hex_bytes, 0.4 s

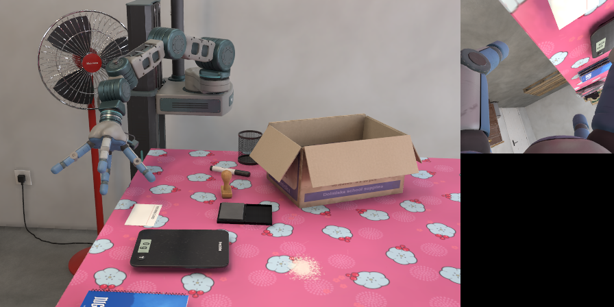R -325 558 1322, -2 74 -67, 17 -66 -73, 135, tips 0 -61 164, 124 0 138, 0 93 157, -124 0 138. Camera 658, 0 34 94, 100 -1 0

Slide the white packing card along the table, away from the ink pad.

80080080080080080069080099E78D800800800800800800800800800
